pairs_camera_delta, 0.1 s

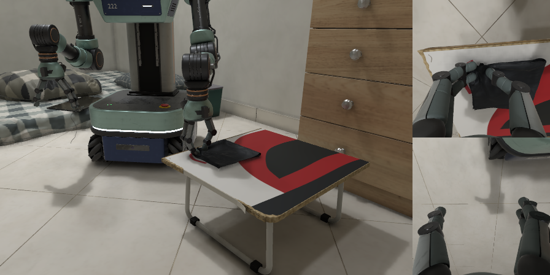R -544 -124 1115, 0 94 33, 99 4 -10, 126, tips 0 -75 146, 12 74 147, -12 74 147. L -19 30 904, 3 93 36, 84 -22 50, 16, tips 0 17 146, 12 -16 147, -12 -16 147. Camera 559, 0 -94 -34

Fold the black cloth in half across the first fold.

R: position x=+0 y=+0 z=+0 | L: position x=+3 y=+0 z=+3 rotation rx=+0.1 ry=-0.1 rz=+0.0 grip=-10 thumb thumb_x=+0 thumb_y=-6 thumb_z=-1 index index_x=+0 index_y=+5 index_z=+0 middle middle_x=+0 middle_y=+5 middle_z=+0
